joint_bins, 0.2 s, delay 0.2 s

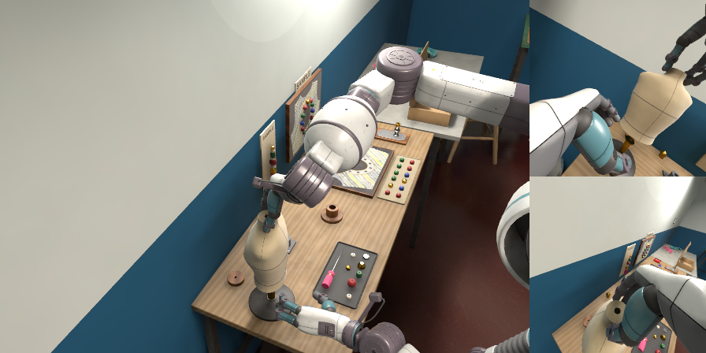R joints 112 -3 -98 93 64 -107 156, 644 246 1131, 27 18 -94, 54 -84 -1, 49, tips 22 23 153, 34 91 154, 9 94 154. L joints -15 23 5 131 -5 -27 95, 521 284 931, 73 -54 -42, -64 -75 -15, 71, tips 21 -12 153, 30 -104 155, 6 -104 154. Torso joints 530. Base. Camera 127 926 1919, 48 -63 -61, -81 -59 -4

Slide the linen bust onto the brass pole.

119 128 131 127 119 124 126 73 128 128 128 128 128 128 128 128 128 128 128 128 128 128 128 128 151 128 128 128 128 128 128 128 128 128 128 128 128 128
